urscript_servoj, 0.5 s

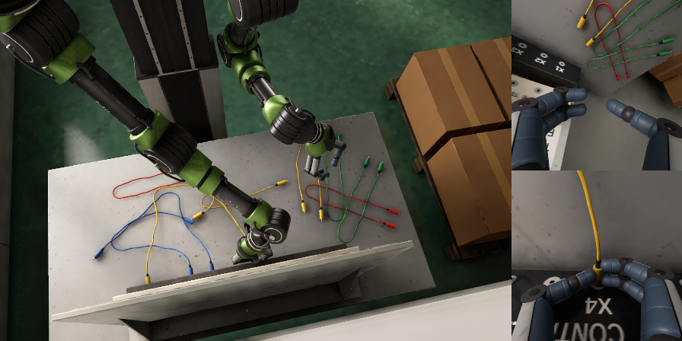R joints -49 35 33 -34 -94 -40, 482 123 886, 13 -1 -99, -12 99 -2, 4, tips 0 -8 127, 12 13 131, -12 13 131. L joints 12 -31 141 -47 -92 -71, 316 380 1102, 46 26 -85, -49 87 0, 24, tips 0 21 129, 12 -20 131, -12 -20 131. Torso joints 807. Base. Camera 694 87 2153, -37 8 -93, 20 98 0
servoj([-0.8466, 0.6154, 0.5812, -0.5923, -1.6367, -0.6997]) # right
rq_move(247) # right
set_thumb([0.000, -0.008, 0.127]) # right
set_index([0.012, 0.013, 0.131]) # right
set_middle([-0.012, 0.013, 0.131]) # right
servoj([0.2171, -0.5369, 2.4637, -0.8264, -1.6119, -1.2415]) # left
rq_move(207) # left
set_thumb([0.000, 0.021, 0.129]) # left
set_index([0.012, -0.020, 0.131]) # left
set_middle([-0.012, -0.020, 0.131]) # left
set_torso([0.807])
set_base([0.000, 0.000, 0.0000])

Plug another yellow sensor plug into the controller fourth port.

servoj([-0.8580, 0.5695, 0.6747, -0.5913, -1.6769, -0.7077]) # right
rq_move(240) # right
set_thumb([0.000, -0.011, 0.127]) # right
set_index([0.012, 0.015, 0.131]) # right
set_middle([-0.012, 0.015, 0.132]) # right
servoj([0.2191, -0.5497, 2.3564, -0.7687, -1.4999, -1.2780]) # left
set_base([0.001, 0.000, -0.0008])
